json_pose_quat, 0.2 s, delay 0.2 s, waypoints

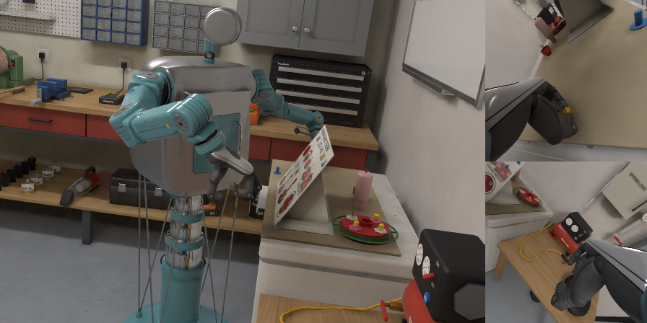R 601 -379 261, 0 0 -100, 61 79 0, 26, tips 16 18 107, 16 75 108, 6 44 74. L 49 703 9, -1 0 -100, -94 35 1, 4, tips 17 -32 106, 18 -58 108, 7 -43 73. Base. Camera 1337 -1129 682, -66 69 -29, 70 71 10
{"right": {"position": [0.601, -0.379, 0.261], "rotation": [0.001, 0.325, 0.946, 0.001], "gripper": 0.026, "thumb": [0.016, 0.018, 0.107], "index": [0.016, 0.075, 0.108], "middle": [0.006, 0.044, 0.074]}, "left": {"position": [0.049, 0.703, 0.009], "rotation": [0.003, 0.568, -0.823, -0.001], "gripper": 0.004, "thumb": [0.017, -0.032, 0.106], "index": [0.018, -0.058, 0.108], "middle": [0.007, -0.043, 0.073]}, "base": [0.000, 0.000, 0.000]}

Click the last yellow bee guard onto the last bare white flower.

{"right": {"position": [0.601, -0.379, 0.260], "rotation": [-0.001, 0.326, 0.945, 0.000], "thumb": [0.017, 0.019, 0.107], "middle": [0.007, 0.044, 0.074]}, "left": {"position": [0.052, 0.699, 0.027], "rotation": [0.003, 0.565, -0.825, 0.000], "gripper": 0.000, "thumb": [0.019, -0.041, 0.102], "index": [0.020, -0.047, 0.103], "middle": [0.007, -0.043, 0.069]}}
